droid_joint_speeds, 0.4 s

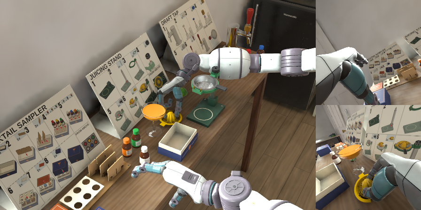R joints 58 31 -44 58 101 -60 -12, 814 -164 26, -30 63 -71, 91 42 -1, 14, tips 22 33 153, 23 81 155, 9 54 85. L joints 31 82 -35 121 -2 -30 85, 675 414 248, 64 -6 -77, -76 7 -64, 119, tips 21 14 152, 30 -130 154, 6 -130 154. Torso joints 553. Base. Camera 423 1129 1163, 26 -74 -63, -95 -33 0

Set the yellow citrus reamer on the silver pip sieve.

[0.01, 0.02, 0.00, 0.04, -0.01, -0.01, 0.04, 1.00, 0.000, 0.006, -0.002, 0.000, -0.003, -0.004, 0.000, 0.001, -0.015, 0.00, 0.00, 0.00, 0.00, 0.00, 0.00, 0.00, 0.00, 0.000, 0.000, 0.000, 0.000, 0.000, 0.000, 0.000, 0.000, 0.000, 0.000, 0.000, 0.000, 0.000]
